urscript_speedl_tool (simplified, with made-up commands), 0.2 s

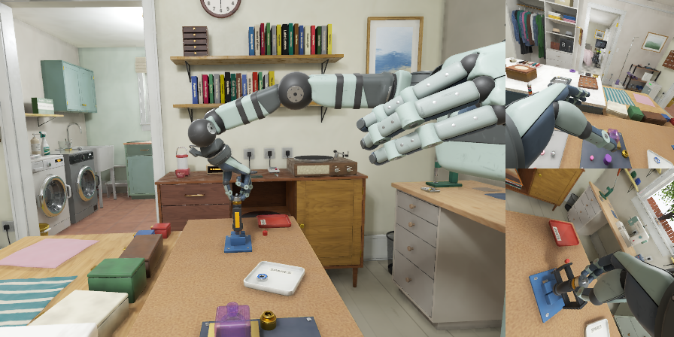R -47 197 833, 0 100 -1, 88 0 47, 17, tips 14 23 104, 20 54 106, 5 51 106, -8 36 47. L 133 7 256, -42 48 77, 89 4 46, 81, tips 13 10 103, 18 -89 104, 3 -89 105, -11 -90 102. Base. Camera 338, 0 14 99, 100 2 0

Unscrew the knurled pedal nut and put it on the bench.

right: speedl(in_tool([0.002, 0.001, 0.001, 0.00, 0.00, 0.00]), a=5)
right: rq_move(247)
right: set_thumb([0.000, 0.000, 0.000])
right: set_index([0.000, 0.000, 0.000])
right: set_middle([0.000, 0.000, 0.000])
right: set_ring([0.000, 0.000, 0.000])
left: speedl(in_tool([0.001, 0.000, 0.001, 0.00, 0.00, 0.00]), a=5)
left: rq_move(0)
left: set_thumb([0.000, 0.000, 0.000])
left: set_index([0.000, 0.000, 0.000])
left: set_middle([0.000, 0.000, 0.000])
left: set_ring([0.000, 0.000, 0.000])
set_base([0.000, 0.000, 0.00])
